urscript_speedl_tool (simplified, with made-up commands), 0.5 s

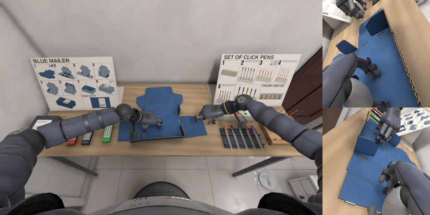R 227 636 360, -16 99 2, -98 -16 9, 32, tips 16 14 109, 16 79 110, 6 44 74, -10 40 66, -21 39 59. L -51 653 334, -1 100 5, -96 1 -29, 52, tips 15 -13 125, 23 -81 126, 7 -80 125, -10 -40 66, -21 -39 59. Base. Head 0 54. Camera 671, 0 81 59, 100 0 0

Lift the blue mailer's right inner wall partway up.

right: speedl(in_tool([-0.012, -0.008, 0.027, -0.06, 0.00, 0.00]), a=5)
right: rq_move(183)
right: set_thumb([0.001, 0.006, -0.003])
right: set_index([0.000, -0.005, -0.001])
right: set_middle([0.000, 0.000, -0.002])
right: set_ring([0.000, 0.000, 0.000])
right: set_little([0.000, 0.000, 0.000])
left: speedl(in_tool([0.000, 0.000, 0.000, 0.00, 0.00, 0.00]), a=5)
left: rq_move(156)
left: set_thumb([0.000, 0.000, 0.000])
left: set_index([0.000, 0.000, 0.000])
left: set_middle([0.000, 0.000, 0.000])
left: set_ring([0.000, 0.000, 0.000])
left: set_little([0.000, 0.000, 0.000])
set_base([0.000, 0.000, 0.000])
set_head([0.00, 0.00])
